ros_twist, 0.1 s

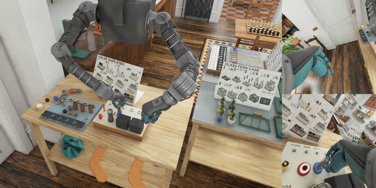R 296 61 968, -2 4 -100, -86 52 4, 20, tips 18 30 124, 24 66 125, 5 63 124, -11 43 56. L 652 371 1289, 2 -5 -100, -49 87 -5, 4, tips 15 -33 124, 16 -61 125, 7 -43 74, -10 -40 66. Base. Camera 1247 519 1936, -74 -24 -63, -33 94 3

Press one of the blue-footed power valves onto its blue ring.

right_twist: {linear: {x: 0.003, y: 0.004, z: -0.016}, angular: {x: 0.00, y: 0.00, z: 0.00}}
right_gripper: {position: 0.005}
right_thumb: {thumb_x: 0.000, thumb_y: 0.000, thumb_z: 0.000}
right_index: {index_x: 0.000, index_y: 0.000, index_z: 0.000}
right_middle: {middle_x: 0.000, middle_y: 0.000, middle_z: 0.000}
right_ring: {ring_x: 0.000, ring_y: 0.000, ring_z: 0.000}
left_twist: {linear: {x: 0.000, y: 0.000, z: 0.000}, angular: {x: 0.00, y: 0.00, z: 0.00}}
left_gripper: {position: 0.005}
left_thumb: {thumb_x: 0.000, thumb_y: 0.000, thumb_z: 0.000}
left_index: {index_x: 0.000, index_y: 0.000, index_z: 0.000}
left_middle: {middle_x: 0.000, middle_y: 0.000, middle_z: 0.000}
left_ring: {ring_x: 0.000, ring_y: 0.000, ring_z: 0.000}
cmd_vel: {linear: {x: 0.000, y: 0.000}, angular: {z: 0.00}}
